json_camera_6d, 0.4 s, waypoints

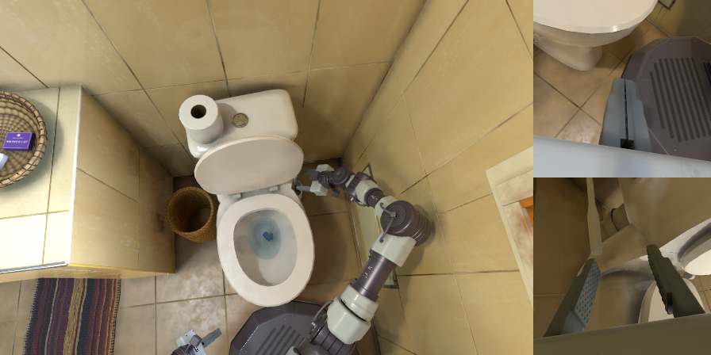R 140 12 1282, -59 2 81, -33 90 -27, 57. L -153 510 1065, 65 -20 73, 55 79 -27, 0. Camera 1633, -2 -31 -95
{"right": {"position": [0.140, 0.012, 1.282], "rotation": [0.734, 0.427, 0.528, -0.334, 0.904, -0.268], "gripper": 0.057}, "left": {"position": [-0.153, 0.510, 1.065], "rotation": [0.528, -0.579, -0.621, 0.548, 0.791, -0.271], "gripper": 0.000}}

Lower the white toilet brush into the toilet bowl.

{"right": {"position": [0.134, -0.021, 1.331], "rotation": [0.627, 0.509, 0.589, -0.446, 0.855, -0.264], "gripper": 0.057}, "left": {"position": [-0.153, 0.510, 1.066], "rotation": [0.534, -0.574, -0.621, 0.545, 0.795, -0.266], "gripper": 0.000}}
